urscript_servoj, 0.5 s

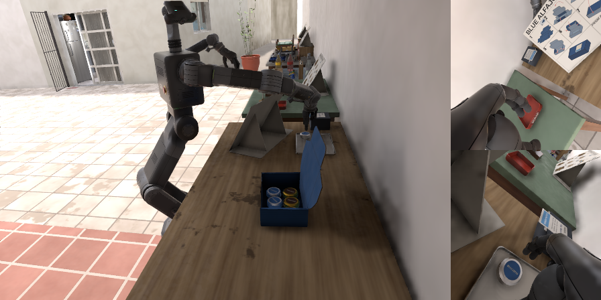R joints 82 40 -107 59 128 -40 -55, 594 -257 84, 0 0 -100, 60 80 0, 77, tips 15 1 125, 24 93 126, 7 93 125, -10 40 66, -21 39 59. L joints 65 75 -43 116 92 -73 -22, 428 312 341, 22 14 -97, -57 82 -1, 44, tips 15 -17 124, 23 -76 125, 6 -76 125, -10 -40 67, -21 -39 59. Torso joints 341. Base. Camera -364 -1472 664, 33 85 -42, 91 -40 -8
servoj([1.4281, 0.7034, -1.8664, 1.0296, 2.2400, -0.7006, -0.9552]) # right
rq_move(52) # right
set_thumb([0.015, 0.001, 0.125]) # right
set_index([0.024, 0.093, 0.126]) # right
set_middle([0.007, 0.093, 0.125]) # right
set_ring([-0.010, 0.040, 0.066]) # right
set_little([-0.021, 0.039, 0.059]) # right
servoj([1.1347, 1.3119, -0.7423, 2.0219, 1.6128, -1.2770, -0.3779]) # left
rq_move(139) # left
set_thumb([0.015, -0.017, 0.124]) # left
set_index([0.023, -0.076, 0.125]) # left
set_middle([0.006, -0.076, 0.125]) # left
set_ring([-0.010, -0.040, 0.067]) # left
set_little([-0.021, -0.039, 0.059]) # left
set_torso([0.341])
set_base([0.000, 0.000, 0.0000])

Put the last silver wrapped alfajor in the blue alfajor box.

servoj([1.3844, 0.6296, -1.8419, 0.9445, 2.2416, -0.6905, -0.9705]) # right
rq_move(51) # right
set_thumb([0.015, 0.002, 0.125]) # right
servoj([1.1337, 1.3135, -0.7420, 2.0229, 1.6139, -1.2760, -0.3782]) # left
rq_move(138) # left
set_thumb([0.015, -0.018, 0.124]) # left
set_ring([-0.010, -0.040, 0.066]) # left
set_base([0.000, 0.000, 0.0001])
